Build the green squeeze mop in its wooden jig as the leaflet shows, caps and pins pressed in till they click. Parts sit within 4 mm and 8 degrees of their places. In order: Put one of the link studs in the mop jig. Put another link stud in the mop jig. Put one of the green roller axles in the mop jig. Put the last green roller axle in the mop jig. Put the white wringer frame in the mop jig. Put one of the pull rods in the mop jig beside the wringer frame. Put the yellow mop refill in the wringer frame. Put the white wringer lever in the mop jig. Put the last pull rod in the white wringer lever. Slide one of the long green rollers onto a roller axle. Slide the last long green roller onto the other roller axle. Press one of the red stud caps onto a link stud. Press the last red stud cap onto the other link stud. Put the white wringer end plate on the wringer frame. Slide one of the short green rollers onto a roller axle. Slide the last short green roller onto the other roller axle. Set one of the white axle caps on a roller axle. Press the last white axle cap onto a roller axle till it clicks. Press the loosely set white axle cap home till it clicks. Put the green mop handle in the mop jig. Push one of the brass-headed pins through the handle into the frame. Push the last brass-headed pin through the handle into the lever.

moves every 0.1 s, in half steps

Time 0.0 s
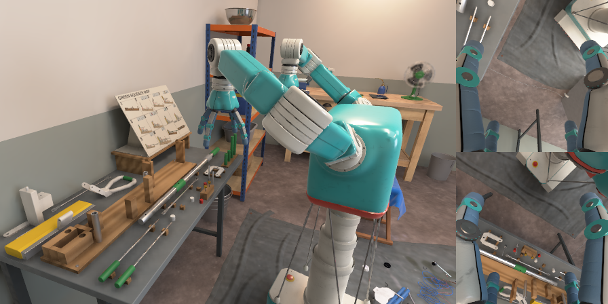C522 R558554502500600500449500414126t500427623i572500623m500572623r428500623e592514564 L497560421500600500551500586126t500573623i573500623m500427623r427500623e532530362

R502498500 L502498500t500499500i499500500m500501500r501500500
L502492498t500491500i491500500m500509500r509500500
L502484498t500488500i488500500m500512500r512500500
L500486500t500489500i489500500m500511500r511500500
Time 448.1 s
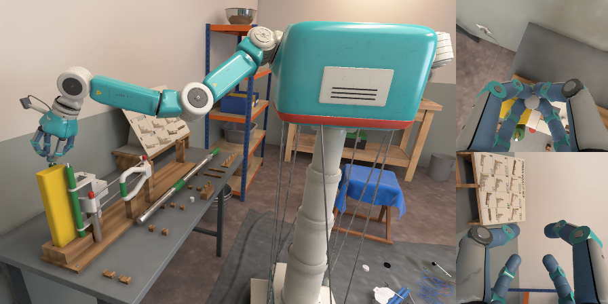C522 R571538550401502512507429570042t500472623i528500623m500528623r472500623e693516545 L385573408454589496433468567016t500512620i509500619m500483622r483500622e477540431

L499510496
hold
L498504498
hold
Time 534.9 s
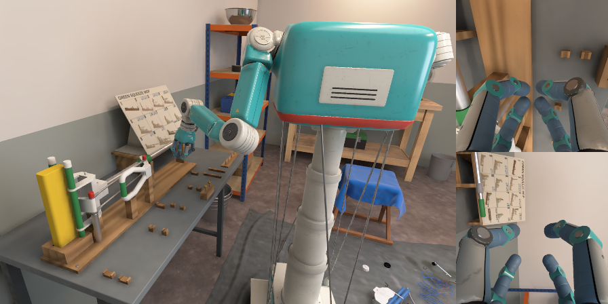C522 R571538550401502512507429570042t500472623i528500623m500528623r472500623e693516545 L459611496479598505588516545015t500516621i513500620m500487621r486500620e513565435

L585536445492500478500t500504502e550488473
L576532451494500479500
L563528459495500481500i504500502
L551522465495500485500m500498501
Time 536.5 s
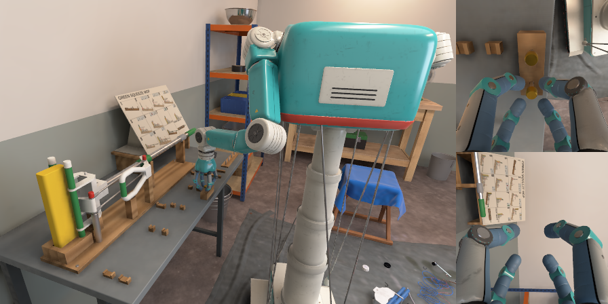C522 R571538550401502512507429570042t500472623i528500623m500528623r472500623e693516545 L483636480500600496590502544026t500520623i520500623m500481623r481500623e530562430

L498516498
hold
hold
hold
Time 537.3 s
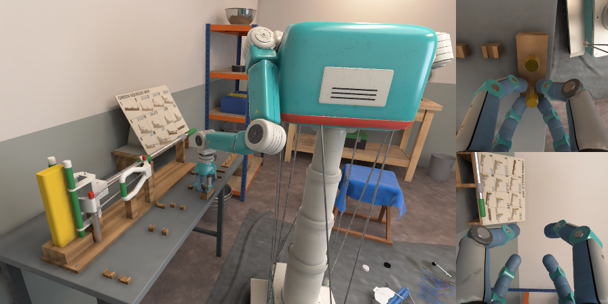C522 R571538550401502512507429570042t500472623i528500623m500528623r472500623e693516545 L483638481500600497590502544017t500515623i516500623m500485623r484500623e530563431

Lt500496500i495500500m500505500r504500500
Lt500496500i495500500m500505500r504500500
Lt500495500i495500500m500506500r505500500
Lt500495500i495500500m500506500r505500500
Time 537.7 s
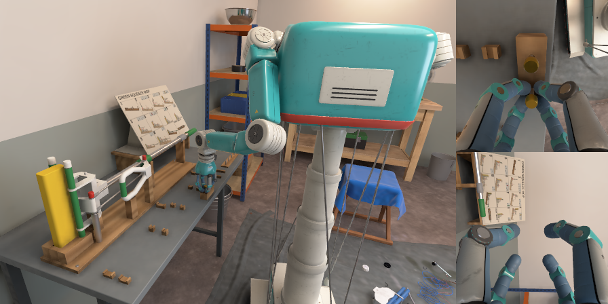C522 R572538550401502512507429570042t500472623i528500623m500528623r472500623e693516545 L484637481500600497590501544009t500512624i511500623m500490624r488500623e530563431

Lt500494500i495500500m500506500r505500500
Lt500494499i494500500m500506499r505500500
Lt500493499i499500499m500502499r505500500
Lt500499499r506500500
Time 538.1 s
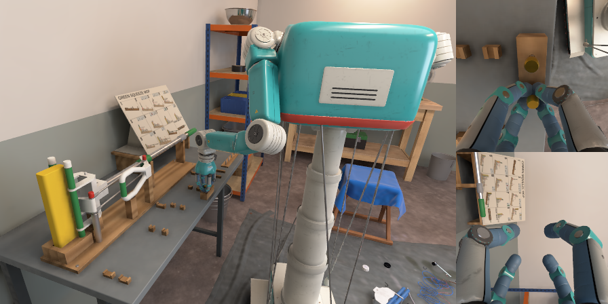C522 R571538550401502512507429570042t500472623i528500623m500528623r472500623e693516545 L484637481500600497590501544002t500508624i508500624m500493624r492500624e530563431

Lt500493496i490500494m500511494r508500495
Lt500488492i480500488m500521487r516500489
Lt500483489i474500483m500526482r521500484
Lm500524483r520500485
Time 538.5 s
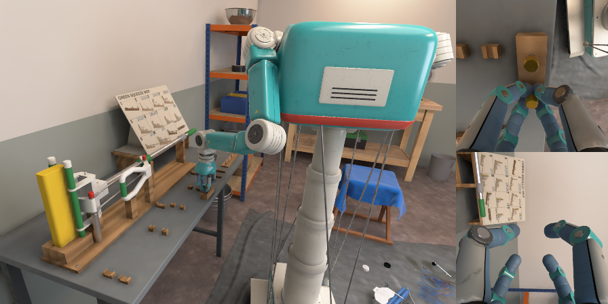C522 R571538550401502512507429570042t500472623i528500623m500528623r472500623e693516545 L484637481500600496590501544000t500507623i507500623m500495623r495500623e530563431

Lr519500486
Li476500484
hold
hold
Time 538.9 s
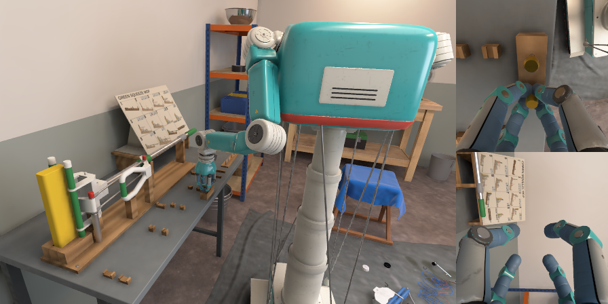C522 R571538550401502512507429570042t500472623i528500623m500528623r472500623e693516545 L484637481500600497590502544000t500507623i507500623m500495623r495500622e530563431

L499476496m501522484
L499450494
L499422494t500488493i482500489m501516490r512500492
L494402497m502516490
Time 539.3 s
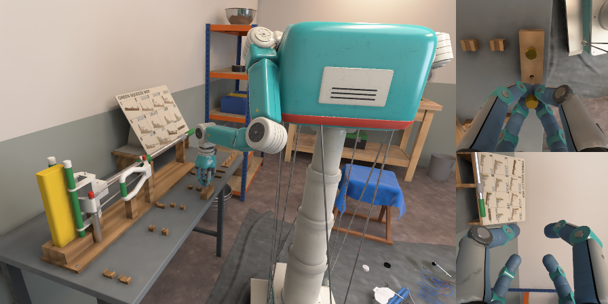C522 R571538550401502512507429570042t500472623i528500623m500528623r472500623e693516545 L483628480500600496590502544000t500507623i507500624m500495623r495500622e530560428

L475392504t501487492i480500487m502517489r513500491e455490488
L454388508500500498500t501485491i478500485m502520486r516500489
L437388509t501484490i476500484m502522485r518500488
L428398507t501483489i475500483m502523484r519500487e391488506
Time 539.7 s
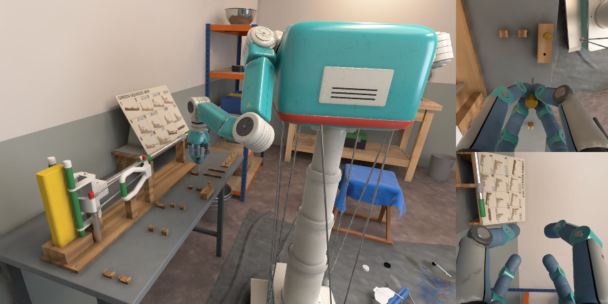C522 R571538550401502512507429570042t500472623i528500623m500528623r472500623e693516545 L474604482500600496590501545000t500507623i507500623m500495623r495500622e518558426

L409416497t501483489m502523484e382470501
L393440486t501483489i476500483m502522484e398476514
L382466476502500498500t501488493i482500489m502516490r512500493e421486522
L378486467t501488493m503516490
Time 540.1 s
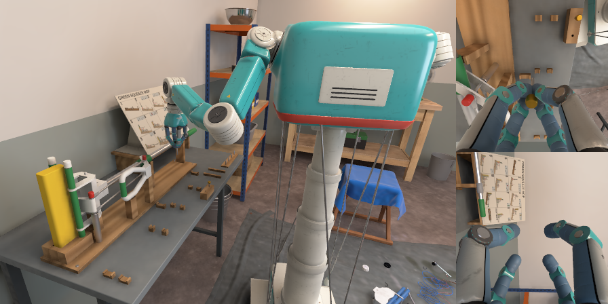C522 R571538550401502512507429570042t500472623i528500623m500528623r472500623e693516545 L452590480501600497589500545000t500507623i507500624m500495623r495500622e497552427

L378496455t501487493i481500488m503516490
L382500444t501487492i480500487m503518488r514500491
L391502431t501485491i478500485m503520486r516500489
L399502420t501483489i476500483m503522484r518500487
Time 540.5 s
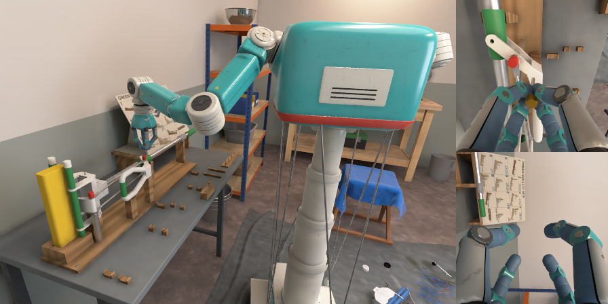C522 R571538550401502512507429570042t500472623i528500623m500528623r472500623e693516545 L427590468502600497589500545000t500507624i507500624m500495623r494500622e485545428

L406502412t501483489i475500482m503523483r519500487
L416502405t501483489m503522484
L430504404t501483489m503522484
L445504411t501483489m503522484r518501488
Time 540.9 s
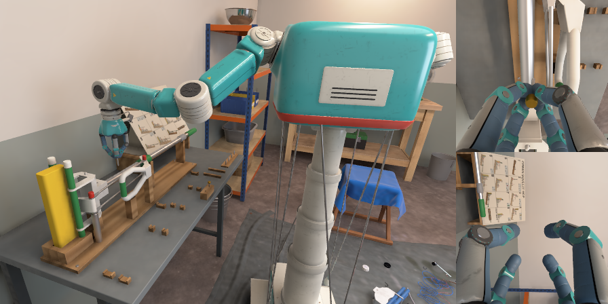C522 R571538550401502512507429570042t500472623i528500623m500528623r472500623e693516545 L409591449502600498590499545000t500507623i507500624m500495623r495500622e477538429

L460502419t501483489m503522484
L472502430t501483489m503522484r518501488
L482502444t501487493i481501488m503516490r511501494
L490502457t501487493i481501488m503516490r511501494
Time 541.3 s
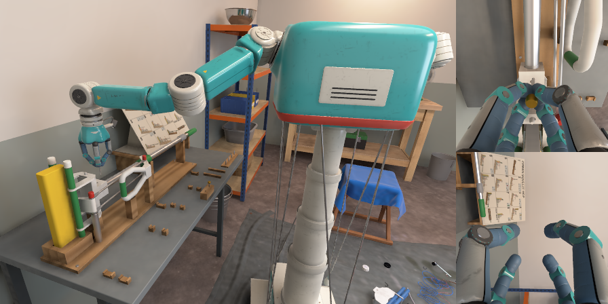C522 R571538550401502512507429570042t500472623i528500623m500528623r472500623e693516545 L402591434502600498589499545000t500507623i507500624m500495623r494500622e473533430

L495500475500500500500t501487492i480501486m503516489r511501493
Lt501487492i480501487m504516490r511501493
Lt501487492i480501487m504516490r511501493
Lt501487492i480501487m504517489r512501493
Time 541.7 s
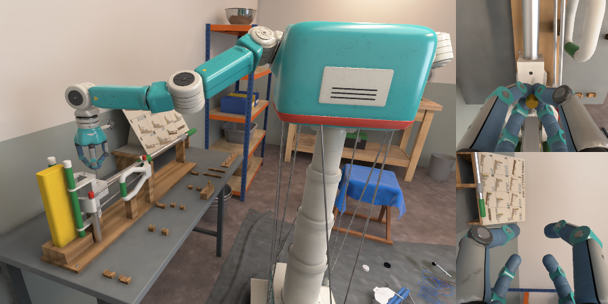C522 R571538550401502512507429570042t500472623i528500623m500528623r472500623e693516545 L402591431502600498590499545000t500507624i507500623m500495623r494500623e472532430

Lt501487492i480501487m504517489r512501493
Lt501486491i479501486m504517488r512501492
L498500498t501486491i479501486m504518488r513501492
Lt501486491i479501485m504518488r513501492
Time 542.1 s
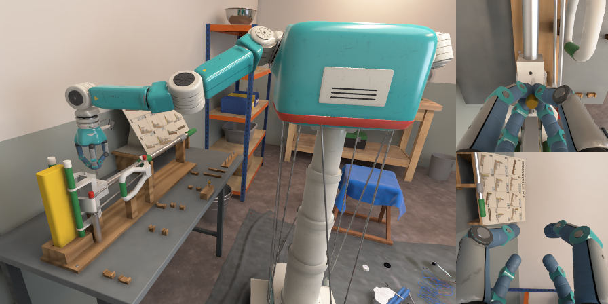C522 R571538550401502512507429570042t500472623i528500623m500528623r472500623e693516545 L402591431502600498589499545000t500507623i507500623m500495623r494500622e472532430

L496500497t501485491i478501485m504519488r513501492
Lt501485491i478501485m504519488r514501492
L498500498t501485490i477501484m504519487r514501491
Lt501485490i477501484m504520486r515501491
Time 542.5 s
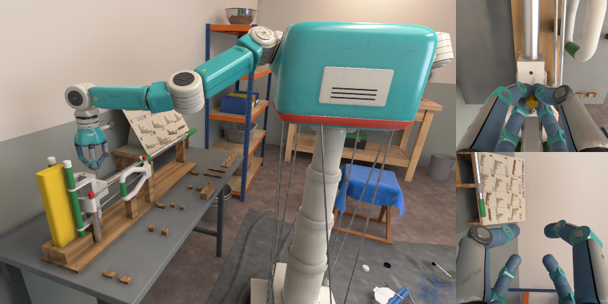C522 R571538550401502512507429570042t500472623i528500623m500528623r472500623e693516545 L402592431502600498589499545000t500507623i506500623m500495623r494500623e472532430

L498502498t501480487i472501478m504526480r522501485
L498506498502500502500t501479485i470501476m504528478r523501483
L498510500503500505500t501478485i470501475m504528477r524501482
L498510500t502478484i469501474m504528477r523501482
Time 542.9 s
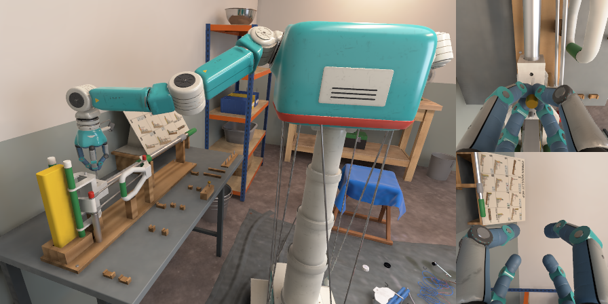C522 R571538550401502512507429570042t500472623i528500623m500528623r472500623e693516545 L402593431500600499589500545000t500507623i506500623m500495623r495500622e473533430

L496510499502500502500t502478484i469501474m504528477r523501482
L496510499501500504500t502478484i469501474m504528477r523501482
L498510498t502478485i469501475m504528477r523501483
L498510498500500500500t502478485i470501475m504528477r523501483
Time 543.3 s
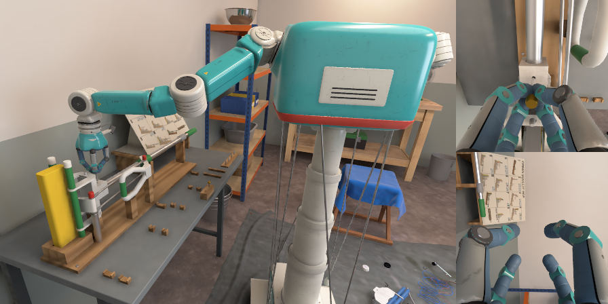C522 R571538550401502512507429570042t500472623i528500623m500528623r472500623e693516545 L401595431498600500589502545000t500507623i506500623m500495623r495500622e474535430

L498510498498500498500t502478485i469501475m504528477r523501483
L498510498496500497500t502478484i469501474m504528477r523501483
L496510497495500493500t502478484i469501474m504528477r523501483
L496508499494500489500t502478484i469501474m504528477r523501483
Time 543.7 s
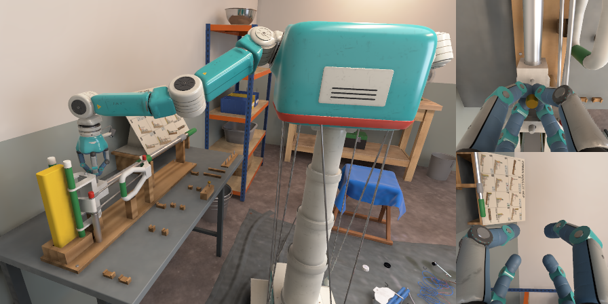C522 R571538550401502512507429570042t500472623i528500623m500528623r472500623e693516545 L402598431501600497589500545000t500507623i506500623m500495623r495500622e472535432

L496506499491500494500t502478484i470501475m504528477r522501483
L500508500487500504500t502478484i470501475m504528477r522501483
L502508498488500510500t502478484i469501474m504528477r522501483
L501504496490502512500t502478484i469501474m504528477r522501483
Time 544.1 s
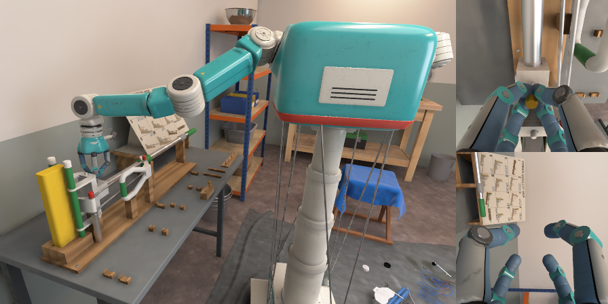C522 R571538550401502512507429570042t500472623i528500623m500528623r472500623e693516545 L401599432500599489589505544000t500507623i506500623m500495623r495500622e472536433

L501506496490502512500t502477483i468501473m504530475r524501482
L500506498490500512500t502477483i468501473m504530475r524501482
Lt502477483i468501473m504530475r523501482
L498500498498500502500t502477483i468501472m504530475r523501482
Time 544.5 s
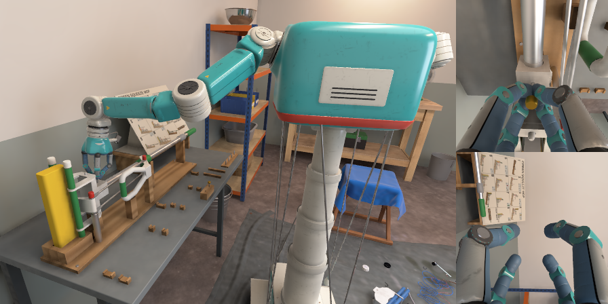C522 R571538550401502512507429570042t500472623i528500623m500528623r472500623e693516545 L402600431492598482589515543000t500507623i506500623m500495623r495500622e476538430

Lt502477483i468501472m504530475r523501482
Lt502477483i468501472m504530475r523501482
Lt501481487i473501479m502525481r519501486
Lt501492496i489500494m502510494r508500496
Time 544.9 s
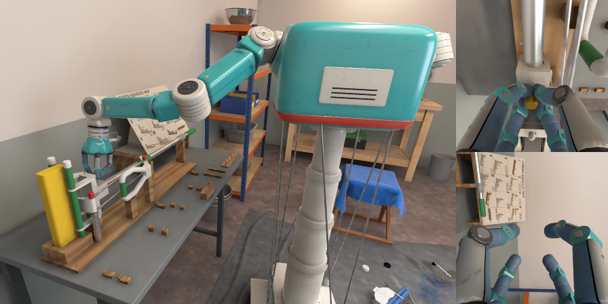C522 R571538550401502512507429570042t500472623i528500623m500528623r472500623e693516545 L402600431492598482589515543000t500507623i506500623m500495623r495500622e476538430

Lt500501500i501500500m500499500r499500500
Lt500502500i502500500m500498500r498500500
Lt500503499i503500499m500497499r497500499
Lt500504499i503500499m500497499r497500499
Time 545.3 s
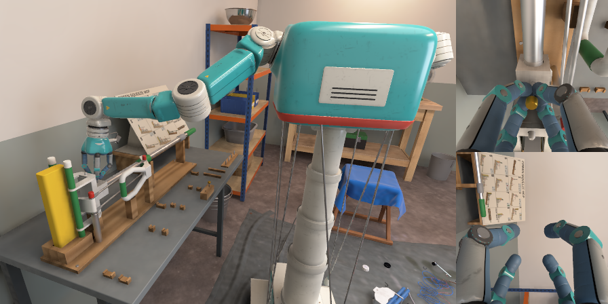C522 R571538550401502512507429570042t500472623i528500623m500528623r472500623e693516545 L401600431492598482589515543004t500510623i509500624m500492624r492500623e476538430

Lt500509500i509500500m500489500r491500500
Lt500506500i507500500m500491500
Lr494500501
hold
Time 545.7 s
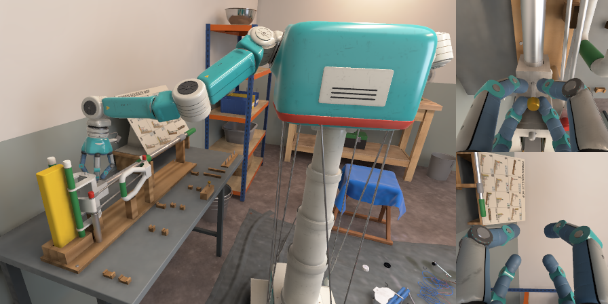C522 R571538550401502512507429570042t500472623i528500623m500528623r472500623e693516545 L401600431492598482589515543019t500517623i516500623m500484623r485500622e476538430

Lr498500501
hold
hold
L498488498493500503500
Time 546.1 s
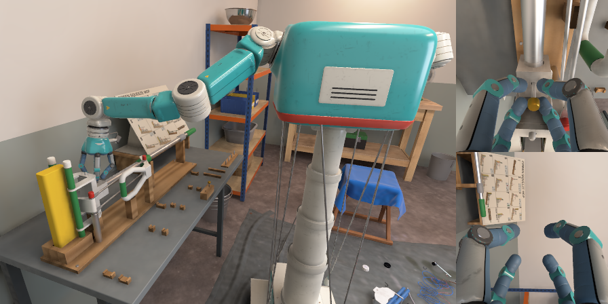C522 R571538550401502512507429570042t500472623i528500623m500528623r472500623e693516545 L401600431492598482589515543020t500517623i516500623m500483623r484500623e476538430

L500476498487500504500
L502472498487500504500
L500472498487500506500
L498482500
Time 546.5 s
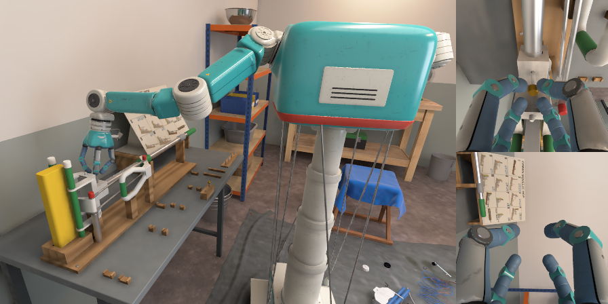C522 R571538550401502512507429570042t500472623i528500623m500528623r472500623e693516545 L402595431488595472588523541020t500517623i517500623m500483623r483500623e477536428

L498492498496500501500
hold
hold
Lt500497500i497500500m500503500r504500500
